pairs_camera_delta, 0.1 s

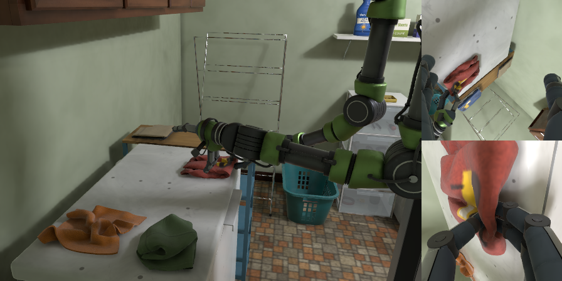R 90 93 1454, -76 55 34, 62 76 18, 0, tips 0 -9 147, 12 4 147, -12 3 148. L -52 22 1040, -46 32 83, -64 -76 -6, 126, tips 0 75 146, 12 -74 146, -12 -74 146. Base. Camera 1496, 2 -93 -36

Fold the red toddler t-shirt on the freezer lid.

R: position x=+16 y=+8 z=+1 rotation rx=+1.7 ry=-1.8 rz=+7.6 grip=+1 thumb thumb_x=+0 thumb_y=+16 thumb_z=-8 index index_x=+0 index_y=-12 index_z=-6 middle middle_x=+0 middle_y=-12 middle_z=-6 | L: position x=+0 y=+0 z=+0 thumb thumb_x=+0 thumb_y=+0 thumb_z=+0 index index_x=+0 index_y=+0 index_z=+0 middle middle_x=+0 middle_y=+0 middle_z=+0 | base forward=+0 left=+0 turn_left=+0.0
